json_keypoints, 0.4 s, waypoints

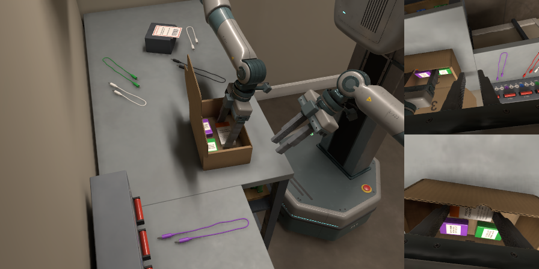R 613 -16 24, 25 -8 -97, 30 95 0, 98. L 572 200 158, 61 -20 -77, 30 95 0, 29. Base. Camera 1112 706 983, -33 -58 -74, -87 49 1
{"right": {"points": [582.9, -6.2, 140.4, 594.8, -72.5, 24.8, 630.2, 40.3, 24.2]}, "left": {"points": [498.4, 224.1, 250.2, 579.1, 224.1, 158.1, 564.2, 176.9, 158.3]}, "base": [0.0, 0.0, 0.000]}

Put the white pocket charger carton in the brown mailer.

{"right": {"points": [582.2, -7.8, 137.9, 594.7, -72.6, 22.2, 629.2, 37.7, 21.9]}, "left": {"points": [498.2, 224.2, 250.2, 579.0, 224.2, 158.1, 564.1, 177.0, 158.3]}}
